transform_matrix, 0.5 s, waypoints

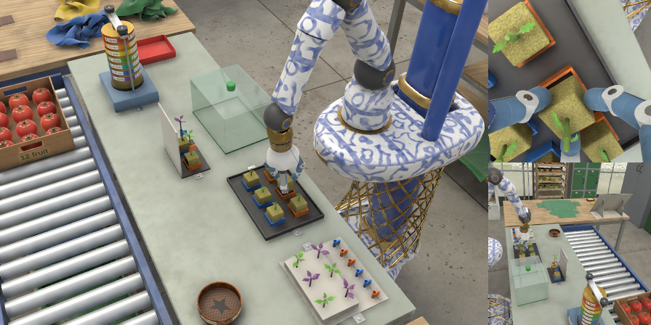R 362 66 61, -16 -1 -99, -46 89 7, 34, tips 0 -27 146, 20 11 146, -22 14 146. Base. Camera 909 907 1105, -32 -64 -70, -90 44 0
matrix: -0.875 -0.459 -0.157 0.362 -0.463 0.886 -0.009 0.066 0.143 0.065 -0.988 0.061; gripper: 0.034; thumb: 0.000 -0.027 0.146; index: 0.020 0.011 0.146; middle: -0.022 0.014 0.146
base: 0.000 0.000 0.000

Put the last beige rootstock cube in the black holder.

matrix: -0.880 -0.467 -0.085 0.364 -0.469 0.883 -0.002 0.065 0.076 0.038 -0.996 0.051; gripper: 0.020; thumb: 0.000 -0.024 0.145; index: 0.018 0.009 0.145; middle: -0.020 0.012 0.145
base: 0.000 0.001 0.000
